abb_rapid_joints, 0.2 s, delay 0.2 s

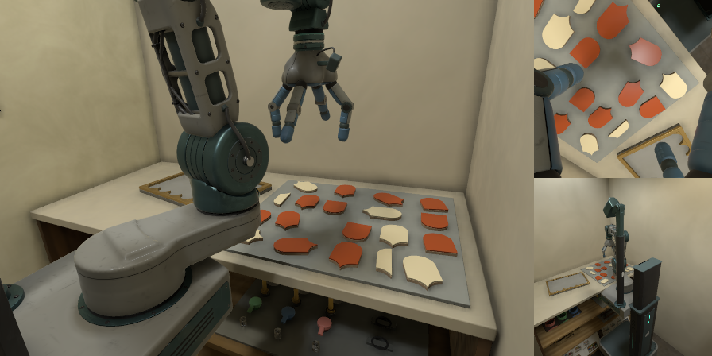R joints 24 -6 -21 118 -2 83 -107, 429 -140 247, 0 0 -100, 0 100 0, 123, tips 0 -70 158, 124 0 138, 0 72 158, -124 0 138. Torso joints 589. Base. Camera -201 -356 379, 84 43 -33, 44 -90 -5
MoveAbsJ [24.5,-5.6,-20.6,117.7,-1.7,83.1,-107.3], vmax, fine, tool0;
g_MoveTo 123.4;
Set_thumb [0.0,-70.3,157.7];
Set_index [124.1,0.0,138.0];
Set_middle [0.0,72.1,157.9];
Set_ring [-124.1,0.0,138.1];
Set_torso [588.8];
Set_base [0.0,0.0,0.0];

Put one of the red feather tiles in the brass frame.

MoveAbsJ [33.8,-5.9,-18.8,136.4,0.1,62.5,-117.6], vmax, fine, tool0;
g_MoveTo 90.0;
Set_thumb [0.0,-51.0,157.7];
Set_index [124.3,0.0,137.6];
Set_middle [0.0,54.8,157.8];
Set_ring [-124.3,0.0,137.6];
Set_base [0.1,0.0,0.0];
